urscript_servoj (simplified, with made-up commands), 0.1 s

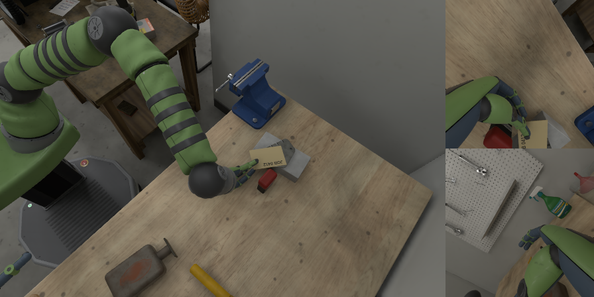R joints -11 26 2 134 -24 -59 81, 601 19 224, 31 95 -2, 95 -31 -2, 118, tips 15 -28 141, 23 110 144, 6 110 144. L joints 31 46 33 80 101 -73 110, 690 542 52, 13 91 -40, 6 40 92, 18, tips 15 -24 147, 23 -58 144, 6 -57 144. Torso joints 453. Camera 839 259 748, -32 34 -88, 73 68 0
right: servoj([-0.1862, 0.4557, 0.0290, 2.3360, -0.4144, -1.0217, 1.4149])
right: rq_move(0)
right: set_thumb([0.015, -0.028, 0.141])
right: set_index([0.023, 0.110, 0.144])
right: set_middle([0.006, 0.110, 0.144])
left: servoj([0.5370, 0.8075, 0.5817, 1.4028, 1.7611, -1.2793, 1.9196])
left: rq_move(216)
left: set_thumb([0.015, -0.024, 0.147])
left: set_index([0.023, -0.058, 0.144])
left: set_middle([0.006, -0.057, 0.144])
set_torso([0.453])

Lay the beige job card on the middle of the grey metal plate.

left: servoj([0.5448, 0.7726, 0.5926, 1.4494, 1.7787, -1.2785, 1.9351])
left: rq_move(212)
left: set_middle([0.006, -0.058, 0.144])
